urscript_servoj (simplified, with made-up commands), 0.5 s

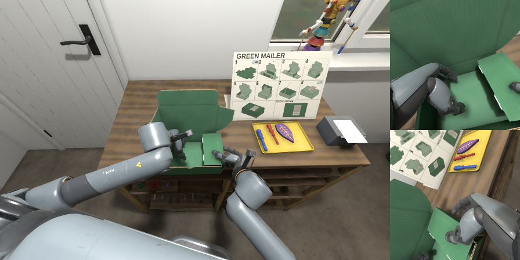R joints -6 26 -50 118 -18 -49 150, 470 10 840, 45 83 -32, 59 -55 -59, 29, tips 16 15 124, 26 77 125, 6 44 75, -13 40 67. L joints 1 50 -39 133 14 -78 91, 443 158 833, -5 -36 -93, -87 -44 21, 38, tips 16 -12 124, 28 -91 125, 6 -44 75, -13 -40 67. Torso joints 656. Base. Head 15 52. Camera 124 20 1404, 59 16 -79, 26 -97 0
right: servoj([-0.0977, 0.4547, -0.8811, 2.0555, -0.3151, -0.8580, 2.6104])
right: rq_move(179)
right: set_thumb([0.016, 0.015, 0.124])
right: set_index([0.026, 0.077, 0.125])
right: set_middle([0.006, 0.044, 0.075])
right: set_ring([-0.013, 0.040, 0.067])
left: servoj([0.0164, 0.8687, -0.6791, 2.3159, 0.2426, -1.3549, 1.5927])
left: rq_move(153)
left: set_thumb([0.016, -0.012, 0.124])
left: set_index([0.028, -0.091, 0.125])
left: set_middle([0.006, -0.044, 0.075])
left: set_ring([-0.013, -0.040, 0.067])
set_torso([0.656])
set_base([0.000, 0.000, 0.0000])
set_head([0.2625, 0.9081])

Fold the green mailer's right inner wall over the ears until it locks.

right: servoj([-0.0964, 0.4547, -0.8833, 2.0405, -0.3182, -0.8469, 2.6093])
right: rq_move(221)
right: set_thumb([0.015, 0.021, 0.123])
right: set_index([0.026, 0.076, 0.125])
left: servoj([0.1050, 0.7630, -0.8170, 2.3391, -0.0424, -1.4236, 1.6770])
left: rq_move(167)
left: set_thumb([0.017, -0.012, 0.124])
left: set_index([0.026, -0.080, 0.125])
left: set_ring([-0.013, -0.040, 0.068])
set_torso([0.658])
set_base([0.000, 0.000, 0.0006])
